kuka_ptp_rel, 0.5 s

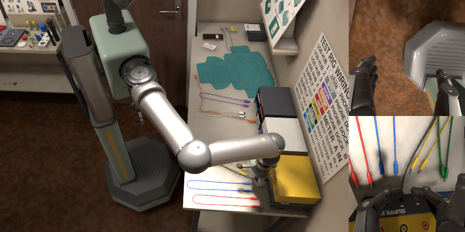R joints 93 86 -105 88 -71 6 21, 434 -580 869, 10 10 -99, 32 94 13, 14, tips 0 -17 129, 23 102 129, 0 15 131, -23 98 133. L joints 29 41 -128 90 -3 -41 -150, 97 254 470, 0 0 -100, 0 -100 0, 126, tips 0 76 145, 23 -74 147, 0 -74 147, -23 -74 147. Torso joints 731. Base. Camera -42 -901 1891, 21 58 -79, 93 -36 -2

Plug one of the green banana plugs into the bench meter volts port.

R: PTP_REL {A1 0.99, A2 -1.11, A3 4.74, A4 16.13, A5 -6.42, A6 -2.64, A7 3.29}
R: GRIP(14.2)
R: SET_ring({ring_x 0.0, ring_y 0.5, ring_z 0.0})
L: PTP_REL {A1 0.01, A2 -0.01, A3 0.03, A4 0.03, A5 -0.07, A6 -0.05, A7 0.03}
